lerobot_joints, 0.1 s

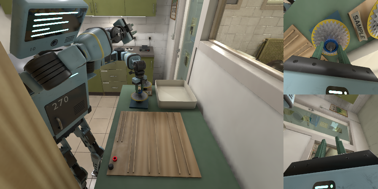R joints 130 -12 -82 73 108 -8 67, 322 356 579, 3 100 2, -54 0 84, 29. L joints 85 85 -76 122 -92 89 -168, 334 424 128, 0 0 -100, 41 91 0, 43. Torso joints 507. Base. Camera 715 -392 688, -34 76 -55, 91 41 1
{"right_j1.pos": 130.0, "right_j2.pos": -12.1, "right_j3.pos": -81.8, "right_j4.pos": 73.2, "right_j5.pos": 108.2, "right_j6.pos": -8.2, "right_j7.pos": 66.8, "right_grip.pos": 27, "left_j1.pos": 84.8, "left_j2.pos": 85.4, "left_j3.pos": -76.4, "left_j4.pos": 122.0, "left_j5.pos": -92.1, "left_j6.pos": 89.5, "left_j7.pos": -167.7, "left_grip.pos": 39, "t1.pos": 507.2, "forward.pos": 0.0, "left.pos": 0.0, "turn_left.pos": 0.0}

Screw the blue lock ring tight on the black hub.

{"right_j1.pos": 130.0, "right_j2.pos": -12.1, "right_j3.pos": -81.8, "right_j4.pos": 73.3, "right_j5.pos": 108.2, "right_j6.pos": -8.2, "right_j7.pos": 66.8, "right_grip.pos": 27, "left_j1.pos": 84.8, "left_j2.pos": 85.4, "left_j3.pos": -76.4, "left_j4.pos": 122.0, "left_j5.pos": -92.1, "left_j6.pos": 89.5, "left_j7.pos": -167.7, "left_grip.pos": 52, "t1.pos": 507.2, "forward.pos": 0.0, "left.pos": 0.0, "turn_left.pos": 0.0}
